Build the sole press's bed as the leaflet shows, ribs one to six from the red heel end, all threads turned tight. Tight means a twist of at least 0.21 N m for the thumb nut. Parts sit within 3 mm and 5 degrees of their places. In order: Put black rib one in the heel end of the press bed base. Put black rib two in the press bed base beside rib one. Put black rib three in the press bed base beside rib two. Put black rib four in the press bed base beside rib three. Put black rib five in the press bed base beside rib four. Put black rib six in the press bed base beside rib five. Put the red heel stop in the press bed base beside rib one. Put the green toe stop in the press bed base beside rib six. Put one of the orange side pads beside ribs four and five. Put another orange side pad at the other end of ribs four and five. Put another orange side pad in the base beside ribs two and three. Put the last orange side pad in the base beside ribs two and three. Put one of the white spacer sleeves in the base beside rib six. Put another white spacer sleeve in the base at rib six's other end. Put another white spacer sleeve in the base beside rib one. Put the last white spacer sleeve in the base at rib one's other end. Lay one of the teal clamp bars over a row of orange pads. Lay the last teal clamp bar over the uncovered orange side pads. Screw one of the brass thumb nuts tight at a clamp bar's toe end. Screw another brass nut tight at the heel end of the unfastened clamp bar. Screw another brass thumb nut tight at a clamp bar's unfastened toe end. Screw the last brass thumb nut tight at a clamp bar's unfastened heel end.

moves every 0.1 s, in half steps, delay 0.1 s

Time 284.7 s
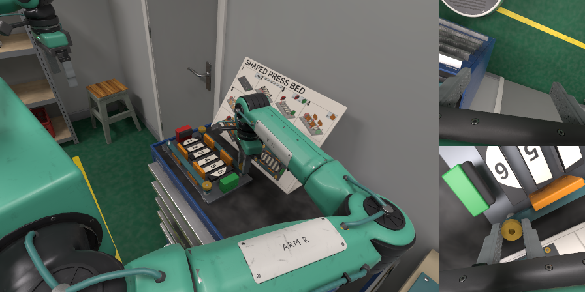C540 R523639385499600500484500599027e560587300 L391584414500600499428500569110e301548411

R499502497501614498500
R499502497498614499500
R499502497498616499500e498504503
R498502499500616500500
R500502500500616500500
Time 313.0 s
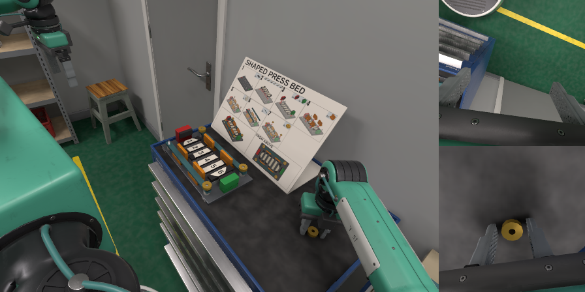C540 R567649337499600500599501483040e563591244 L392584414500600499428500569110e301548411

hold
hold
hold
hold
R498484499
R496464502500498500500
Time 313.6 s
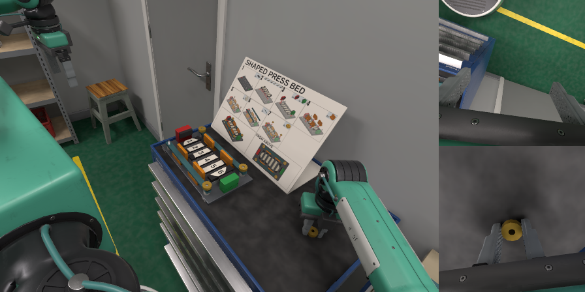C540 R566649337499600499599501483027e563591244 L392584414500600499428500569110e301548411

R487438508500488500500
R475420517500476500500
R453420531500456500500
R434436545500436500500e511480555
R422460556500424500500e510486572
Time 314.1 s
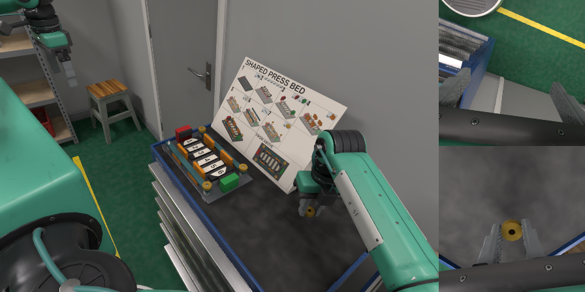C540 R557629344500600499599501516027e565586252 L392584414500600499428500569110e301548411

R416480562500418500500
R411494561499414502500
R411498561501414503500
R411498561502414501500
R413498562502414501500
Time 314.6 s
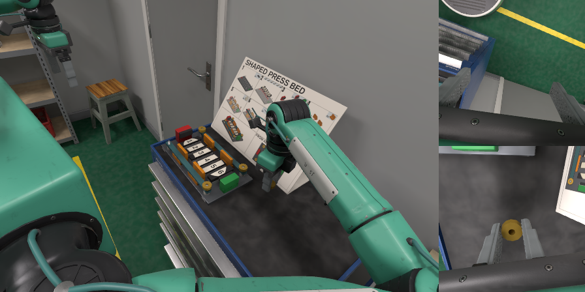C540 R533627361500600499555501584027e565586276 L392584414500600499428500569110e301548411

R413498562502414501500
R411498561502412501500
R411498561502412501500
R413498562502414501500
R414498561502414501500
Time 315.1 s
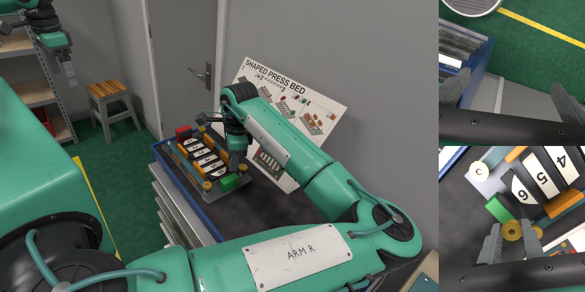C540 R508627380500600500474500597027e559586303 L391584414500600499428500569110e301548411

R413498560502414501500
R413498560502414501500
R414498561500414500500
R414498561499412502500
R413498560501412503500
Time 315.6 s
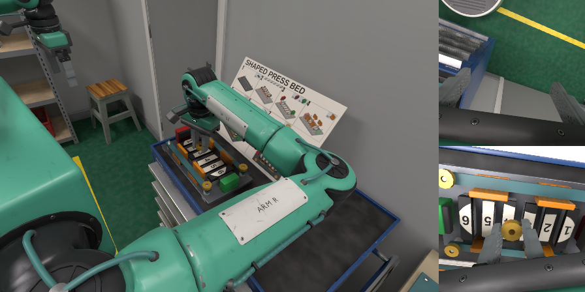C540 R484627397500600499411500545027e544584328 L391584414500600499428500569110e301548411

R413502560502412501500
R415506559502416501500
R424518553502424501500
R438528543502436501500
R463530523502460501500
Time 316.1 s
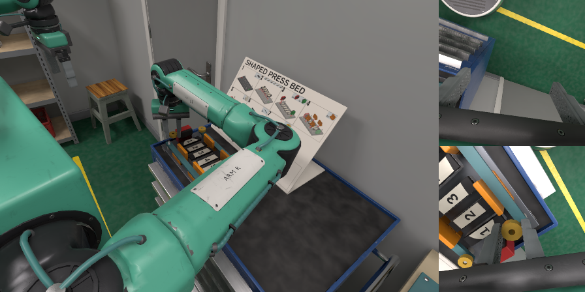C540 R462631413500600499404500472027e526584345 L391584414500600499428500569110e301548411

R486526507502484501500
R498514499
hold
R501498496500500500500
hold
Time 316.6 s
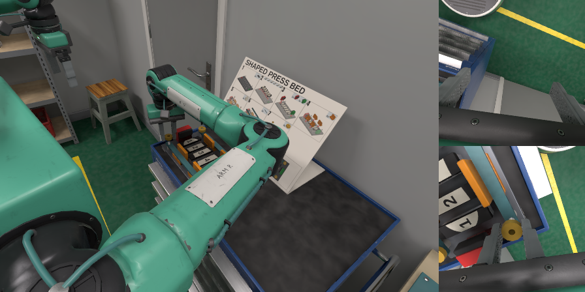C540 R460635414499600500406499465027e524586346 L391584414500600499428500569110e301548411

hold
hold
R502496497
hold
R501496496
R501498496
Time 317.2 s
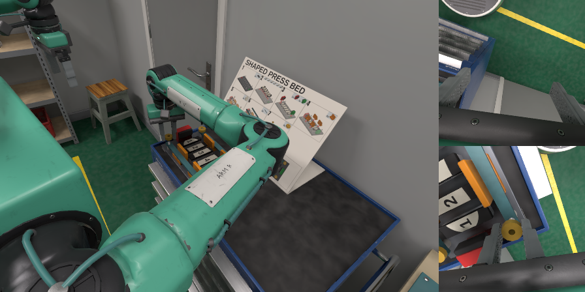C540 R460635414499600500406499465027e524585346 L391584414500600499428500569110e301548411

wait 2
R499502497
R499506497501502498500
R499508497501510498500
R501506496502518501500
R501506496502522501500
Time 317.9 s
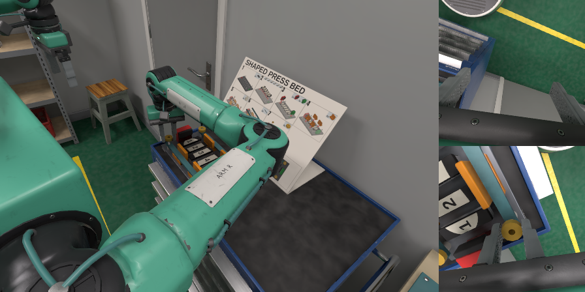C540 R460637414500600500405500470027e524586346 L391584414500600499428501569110e301548411

R501508496500522500500
R499508497500522500500
R499506497500528500504
R499502497500560500500
R499502497500596500500
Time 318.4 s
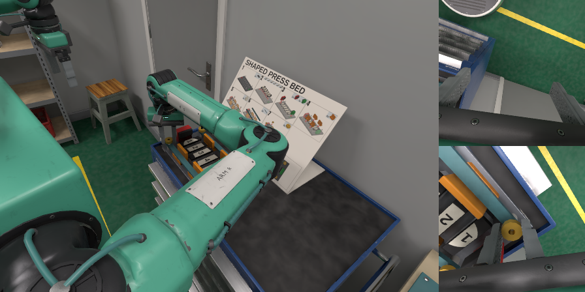C540 R460639414500600500400500491026e524588346 L391584414500600499428501569110e301548411

R499500497500610500504e494518501
R499500497500614500500
R499500497500614500500
R499500497498612499500
R499500497498614499500e493520500
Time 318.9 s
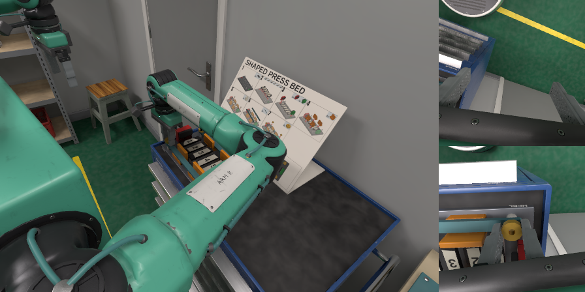C540 R460639414500600500439499579026e524591346 L391584414500600499428501569110e301548411

R499500497501614498500
R499500497501612498500
R499500497500614500500e490524501
R499500497500614500500
R499500497500612500500e495500504
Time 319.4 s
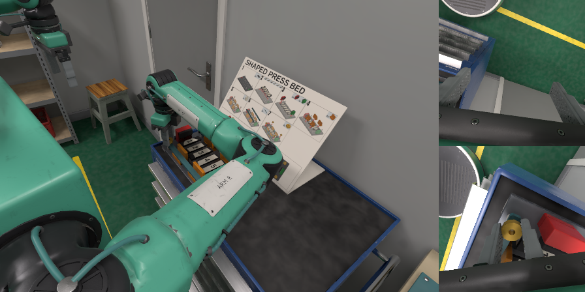C540 R460639414500600500542500591026e522596345 L391584414500600499428501569110e301548411

R499500497500614500500e501490503
R499500497500614500500
R499500497500612500500
R499500497500612500500e498496503
R499500497500614500500
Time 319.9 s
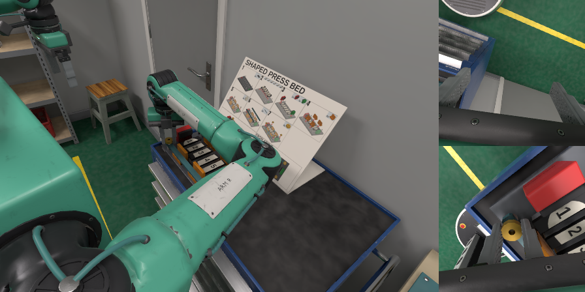C540 R460639414499600500600501495026e522597345 L391584414500600499428501569110e301548411

R499500497498614499500
R499500497498614499500e494508501
R499500497501614498500e501488503
R499500497501612498500
R499500497500612500500
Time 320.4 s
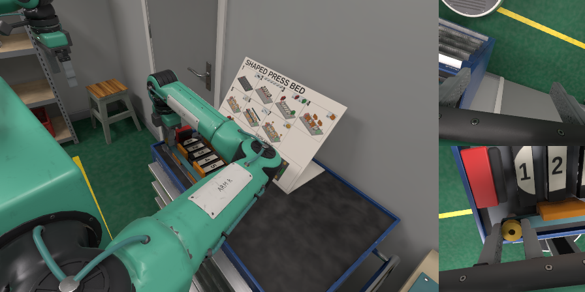C540 R460639414499600500551501414026e522597345 L391584414500600499428500569110e301548411

R499500497500614500500
R499500497500606500500
R499500497500564500500
R499500497500522500500
hold
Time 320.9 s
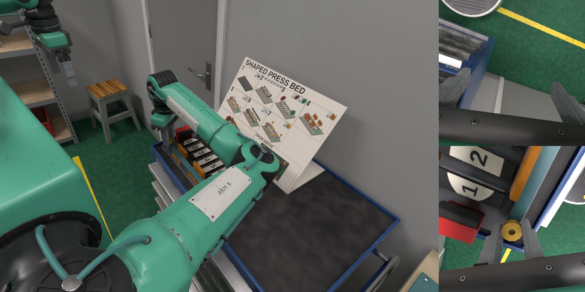C540 R460639414500600501462500408026e521600345 L391584414500600499428501569110e301548411

hold
R499494497500450500510
R499490497500400500509
R499492497500384500500
R499496497500384500500
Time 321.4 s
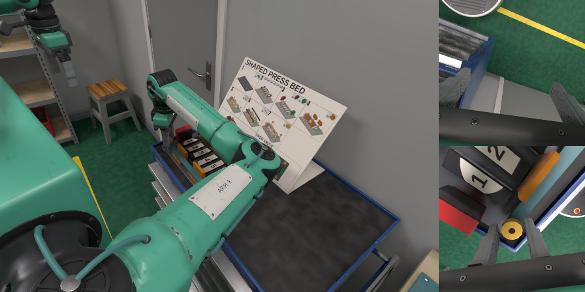C540 R460638414500600501496500400035e522598345 L391584414500600499428501569110e301548411

R501496496500384500500
R501498496500384500500
R501496498500384500500
R499498497500382500500
R499498497501382503500
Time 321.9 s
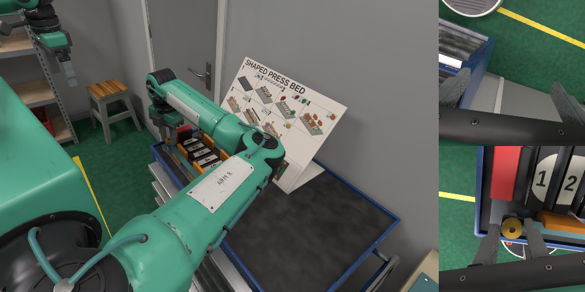C540 R460638414500600500588500453035e523591346 L391584414500600499428500569110e301548411

R499498497501384503500
R501498496500384500500e499494502
R499496497500382500500
R499496497500384500500
R501498498502384501500
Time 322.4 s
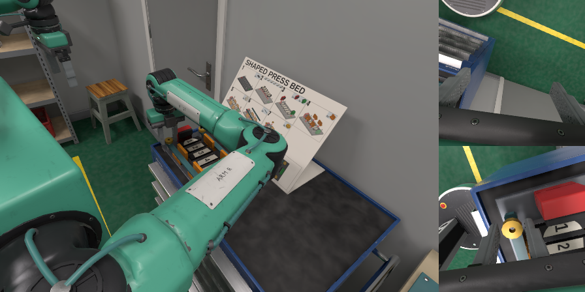C540 R460638414500600500580500560035e524588346 L391584414500600499428500569110e301548411

R499498497499384502500
R499498497499384502500
R499498497502384501500
R501498496502384501500
R501498496500384500500
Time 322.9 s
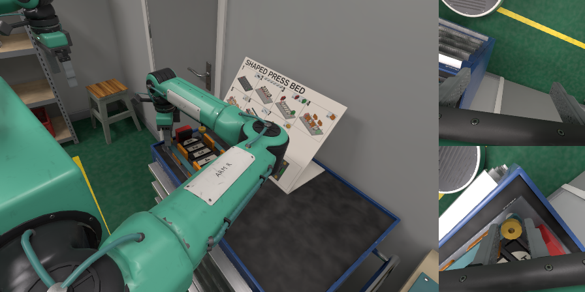C540 R460638414500600500482500598035e524584346 L391584414500600499428501569110e301548411

R501498498500384500500
R501496498500384500500
R499496497500384500500e495500504
R499498497500382500500
R499498497500398500486
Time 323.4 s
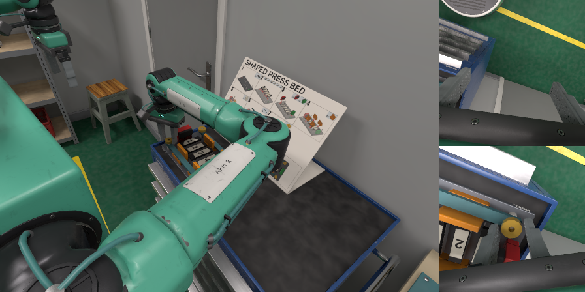C540 R460638414500600500404500527035e524582346 L391584414500600499428501569110e301548411

R501498496500484500500
R499498497500572500500
R499498497500610500500
R499498497500616500500
R498498496500616500500
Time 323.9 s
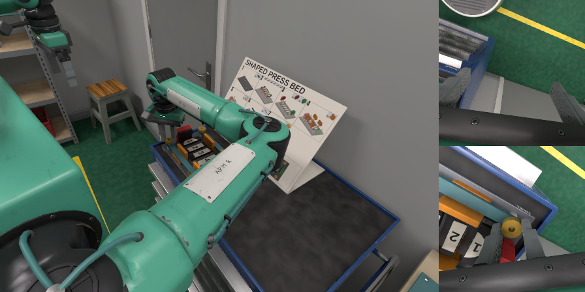C540 R460638414500600500406500534027e524582346 L391584414500600499428500569110e301548411

R498498496501618498500
R498498496501616498500e497514501
R498498496500616500500
R498498496500618500500
R498498496500616500500
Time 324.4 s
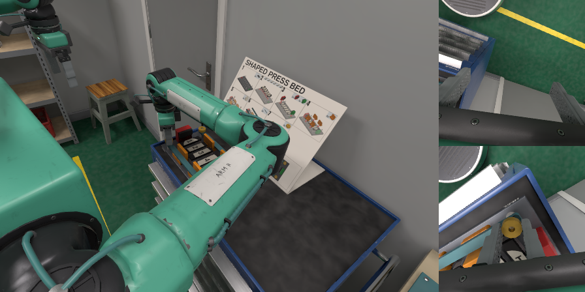C540 R461638414500600500489500599027e524585346 L391584414500600499428501569110e301548411

R498498496502616501500
R497498498502616501500
R498500499500616500500e496518499
R498500499500616500500
R498500499501616498500
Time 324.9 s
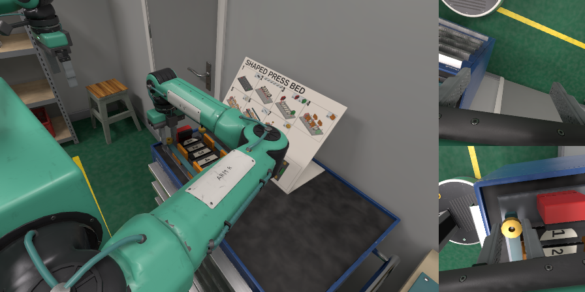C540 R460638414500600500585500553027e524588346 L391584414500600499428500569110e301548411

R498500499501618498500
R498500499501618498500e497520498
R499500497501616498500
R499500497500616500500
R499500497500616500500
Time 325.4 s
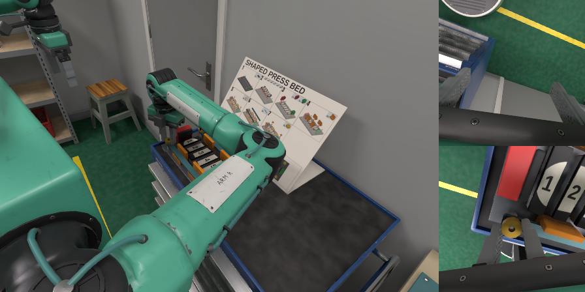C540 R460638414500600500585500447027e523592346 L391584414500600499428501569110e301548411

R499500497501616498500
R499500497501618498500e490524501
R499500497500618500500
R499500497500608500500
R499500497500566500500
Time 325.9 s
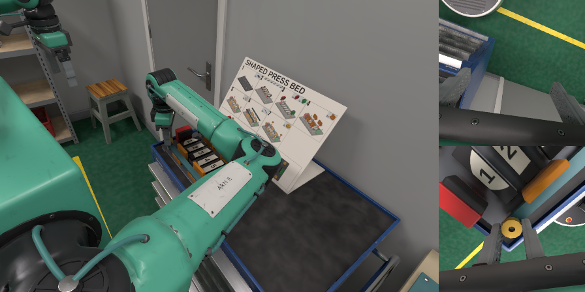C540 R460638414500600500479500402027e521598345 L391584414500600499428501569110e301548411

R501500496500522500500
R501500496500504500500
hold
R501500496500492500510
R501500496500450500508
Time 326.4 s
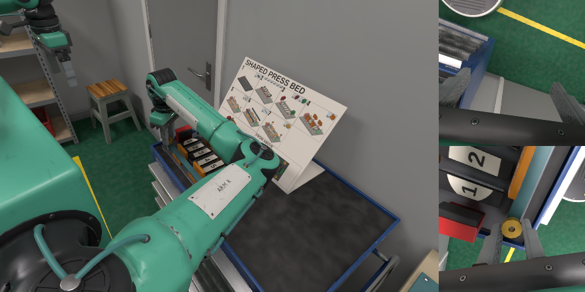C540 R460638414500600500460500408027e521598345 L391584414500600499428501569110e301548411

R501500496500406500500
R501496498500386500500
R498496499501384503500
R499498497499384502500
R501498498500384500500
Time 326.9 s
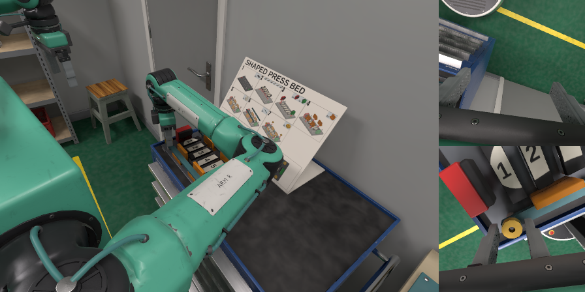C540 R460638414500600500550500413035e523593346 L391584414500600499428500569110e301548411

R499498497502382501500e502490501
R501496496502384501500
R501496496500384500500
R499498497500384500500
R499500497499382502500
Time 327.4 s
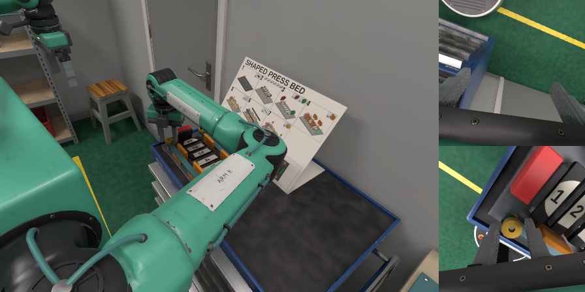C540 R460638414500600500600500496035e524589346 L391584414500600499428500569110e301548411

R499498497499382502500
R501496498502384501500
R499498497502384501500
R499498497500384500500e495498504
R499498497500384500500
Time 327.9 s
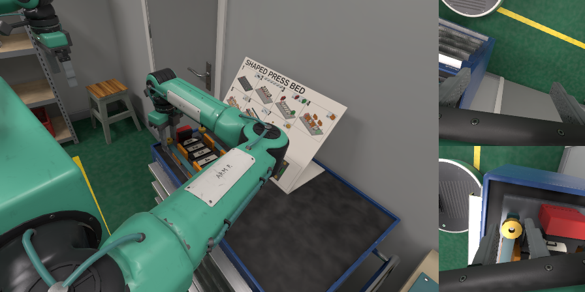C540 R460638414500600500547500588035e524586346 L391584414500600499428501569110e301548411

R499498497500384500500
R502498497500384500500
R501498496499382502500
R499498497499384502500
R499498497500384500500
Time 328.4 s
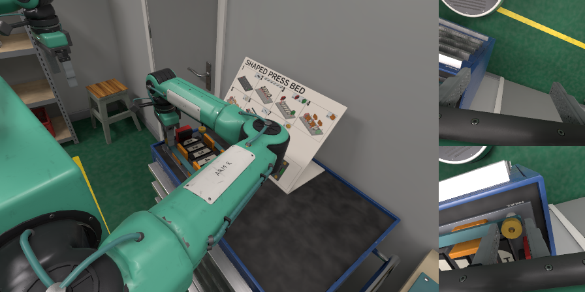C540 R460638414500600500441500581035e524584346 L391584414500600499428501569110e301548411

R499498497500384500500
R499496497500382500500
R501498498500400500486
R501498496500482500500
R501498496500572500500e496512502
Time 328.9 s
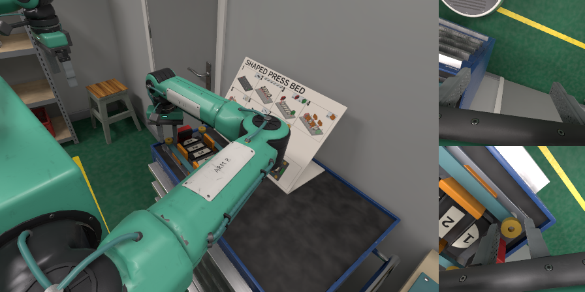C540 R460638414500600500401500487027e524581346 L391584414500600499428501569110e301548411

R499498497500610500500
R499498497500616500500
R499498497501616498500
R499498497501618498495
R499498497502618501500
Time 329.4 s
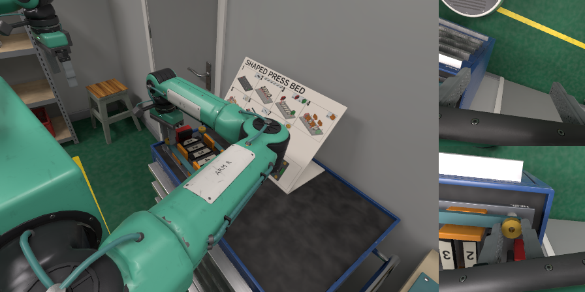C540 R460638414500600500438500578026e524583346 L391584414500600499428500569110e301548411

R499498497502616501500
R499498497500616500500
R499498497501616498500e493518503
R499498497501618498500
R499498497500616500500
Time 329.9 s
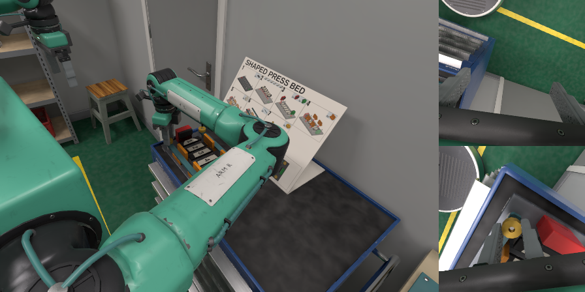C540 R460638414500600500533500594026e524586346 L391584414500600499428501569110e301548411

R499498497501616498500
R499498497501618498500
R499500497501618498500
R499500497501616498500
R499500497501616498500
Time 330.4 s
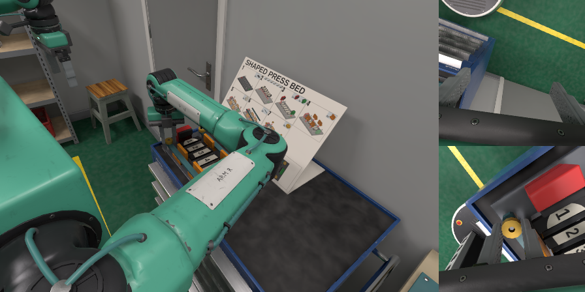C540 R460638414500600500599500511026e524589346 L391584414500600499428501569110e301548411

R499500497501616498500
R499500497501616498500e492522502
R499500497500616500500
R499500497500618500500
R499500497500616500500
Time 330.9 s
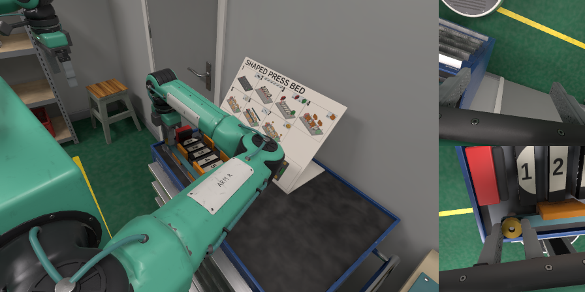C540 R460638414500600500553500415026e523594346 L391584414500600499428501569110e301548411

R499500497500616500500
R499500497500608500500
R499500497500568500500
hold
R499500497500504500500
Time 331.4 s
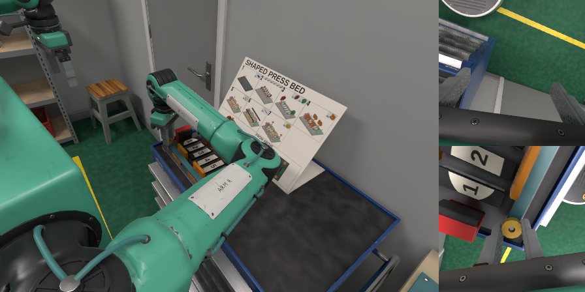C540 R460638414500600500461500408026e522598345 L391584414500600499428500569110e301548411

hold
hold
R499500497500450500510
R499500497500400500509
R499498497500384500500
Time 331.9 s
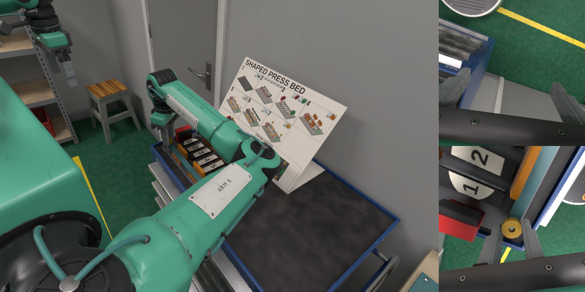C540 R460638414500600500474500403035e522597345 L391584414500600499428500569110e301548411

R502496497500384500500e504484501
R502496497502384501500
R499496497502384501500
R499498497500382500500
R499498497500384500500
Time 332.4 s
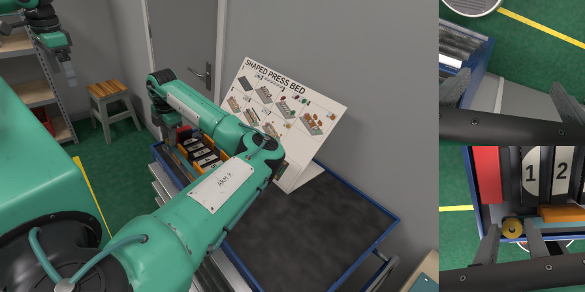C540 R460638414500600500583500444035e523591346 L391584414500600499428500569110e301548411

R499498497500384500500
R501498496499384502500
R499498497499382502500
R501498498502382501500e499496502
R499498497502384501500
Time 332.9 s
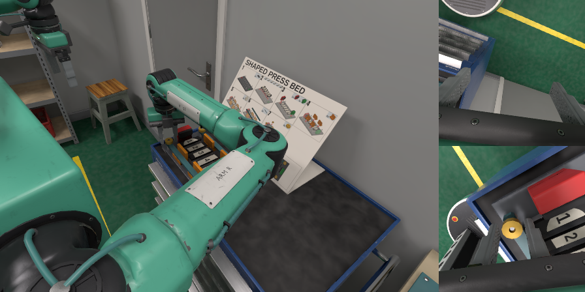C540 R460638414500600500587500550035e524587346 L391584414500600499428501569110e301548411

R501498496500384500500
R501498496500384500500
R499498497499384502500
R499498497500384500500
R499498497500384500500
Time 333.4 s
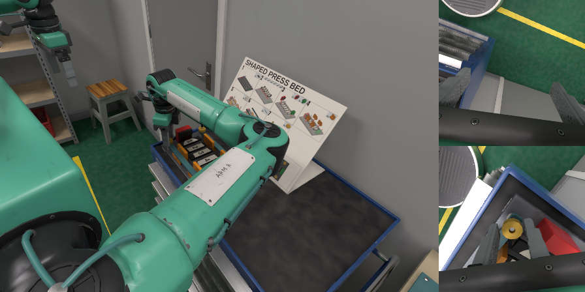C540 R460638414500600500493500600035e524584346 L391584414500600499428501569110e301548411

R499498497499384502500
R499496497499384502500
R501496498500382500500
R501498498502384501500
R501498496500384500500
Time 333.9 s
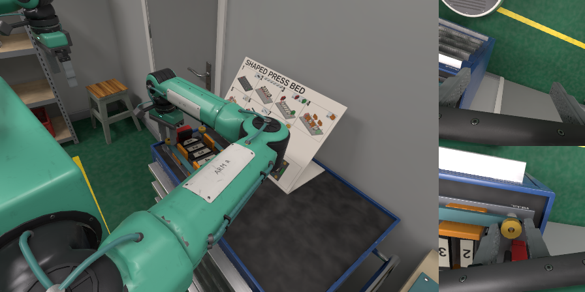C540 R460638414500600500407500537035e524582346 L391584414500600499428501569110e301548411

R501498496500400500486
R499498497500482500500
R499500497500570500500e497514501
R499500497500610500500
R499500497500618500500
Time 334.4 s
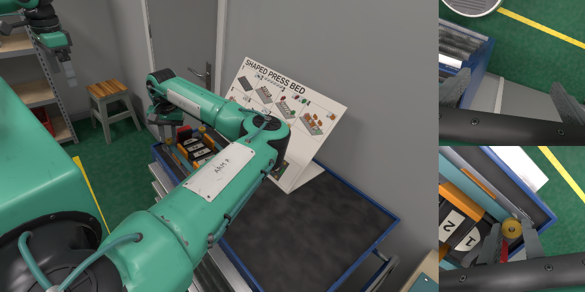C540 R460638414500600500401500511027e524582346 L391584414500600499428500569110e301548411

R499500497501618498500
R499500497501618498500
R499500497500616500500
R499500497500616500500
R499500497500618500500e498514499
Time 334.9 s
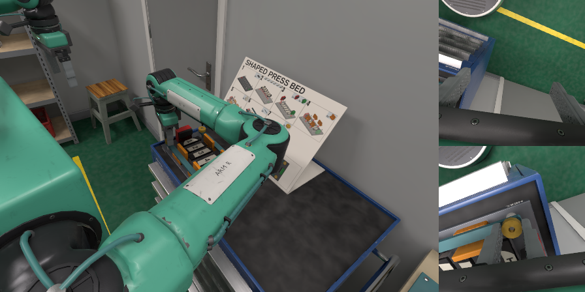C540 R460638414500600500478500598027e524584346 L391584414500600499428500569110e301548411

R499500497500616500500
R499500497500616500500
R499500497501618498500
R499500497501618498500e494520501
R499500497500616500500
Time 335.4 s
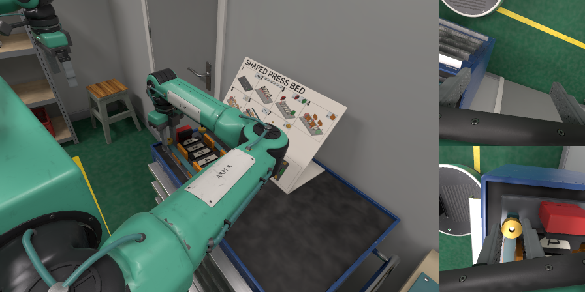C540 R460638414500600500571500570027e524586346 L391584414500600499428501569110e301548411

R499500497500616500500
R499500497501616498500
R499500497501616498500
R499500497501618498500
R499500497500618500500
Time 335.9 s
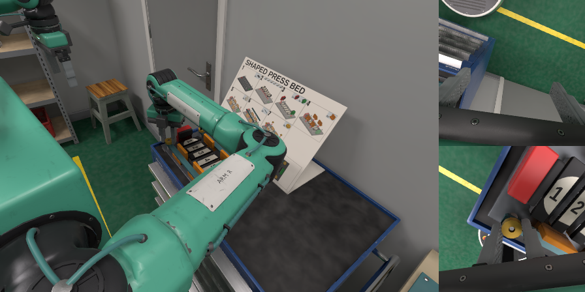C540 R460638414500600500594500467027e523591346 L391584414500600499428501569110e301548411

R499500497500616500500
R499500497500616500500
R499500497500618500500e490526501
R499500497501616498500
R499500497500608500500
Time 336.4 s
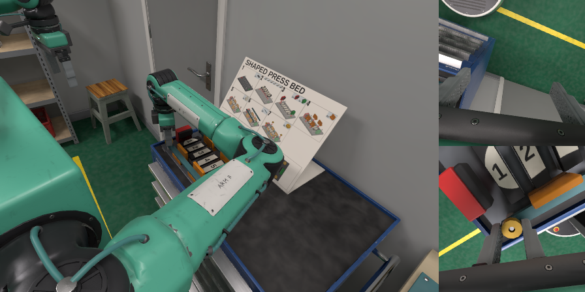C540 R460638414500600501500501400027e522597345 L391584414500600499428501569110e301548411

R499500497500568500500
hold
hold
R499500497500500500500
R499500497500492500510
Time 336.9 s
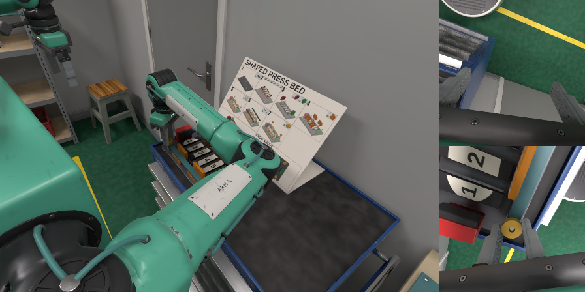C540 R460638414500600500460500408027e521598345 L391584414500600499428500569110e301548411

R499500497500452500508
R499498497500412500500
R501496496500394500500
R502498497500390500500
R501498498499390502500
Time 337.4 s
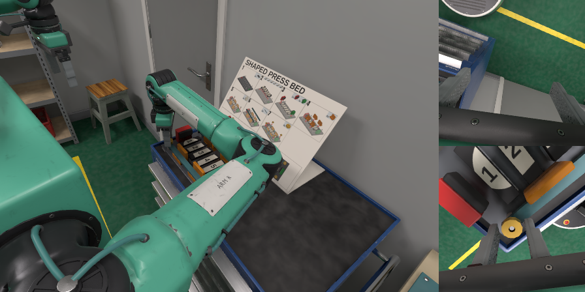C540 R460639414500600500526500403035e523594346 L391584414500600499428501569110e301548411

R499496497499390502500
R499498497502390501500
R499498497502390501500e503492499
R501498496500390500500
R501498496500390500500
